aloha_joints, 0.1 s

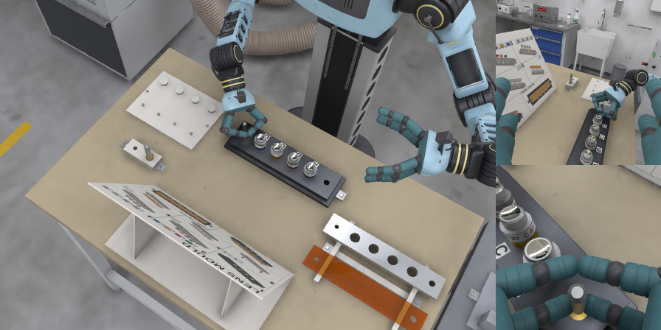R joints -13 15 -22 120 37 -53 56, 415 -16 44, 48 66 -57, 81 -59 0, 0, tips 19 -7 108, 19 7 107, -19 11 108, -19 -11 109. L joints -3 36 36 111 -60 90 -137, 405 298 318, 35 -93 -13, -92 -36 14, 112, tips 19 66 131, 19 -66 131, -19 -66 131, -19 66 131. Torso joints 776. Base. Camera 992 407 1201, -39 -29 -87, -60 80 1
[-0.059, 0.634, 0.626, 1.942, -1.045, 1.579, -2.390, 1.00, 0.019, 0.066, 0.131, 0.019, -0.066, 0.131, -0.019, -0.066, 0.131, -0.019, 0.066, 0.131, -0.228, 0.262, -0.382, 2.086, 0.645, -0.928, 0.976, 0.00, 0.019, -0.007, 0.108, 0.019, 0.007, 0.107, -0.019, 0.011, 0.108, -0.019, -0.011, 0.109, 0.776, 0.000, 0.000, 0.000]

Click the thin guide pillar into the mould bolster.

[-0.060, 0.635, 0.628, 1.942, -1.044, 1.580, -2.389, 1.00, 0.019, 0.066, 0.131, 0.019, -0.066, 0.131, -0.019, -0.066, 0.131, -0.019, 0.066, 0.131, -0.232, 0.264, -0.379, 2.094, 0.650, -0.927, 0.975, 0.01, 0.019, -0.008, 0.108, 0.019, 0.007, 0.108, -0.019, 0.008, 0.107, -0.019, -0.008, 0.108, 0.776, 0.000, 0.000, 0.000]
